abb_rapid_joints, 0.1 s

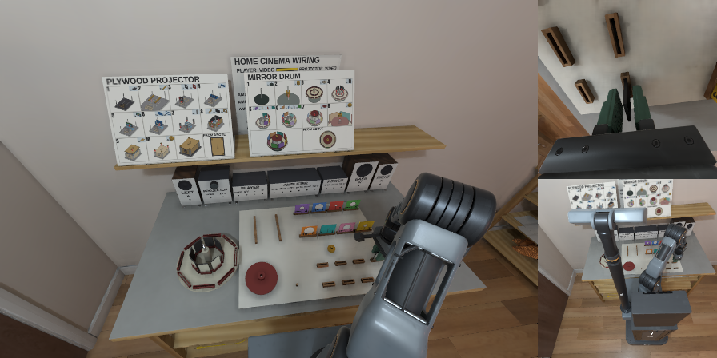R joints 41 36 108 0 35 -132, 390 -289 54, 0 -1 -100, 100 1 0, 18. Torso joints 481. Base. Head -6 39. Camera 25 158 740, 77 -8 -63, -10 -100 0
MoveAbsJ [41.1,36.2,108.4,-0.4,35.1,-131.6], vmax, fine, tool0;
g_MoveTo 18.0;
Set_torso [480.8];
Set_base [0.0,0.0,0.0];
Set_head [-5.7,39.1];

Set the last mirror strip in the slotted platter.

MoveAbsJ [41.1,36.1,108.5,-0.4,35.2,-131.6], vmax, fine, tool0;
g_MoveTo 0.0;
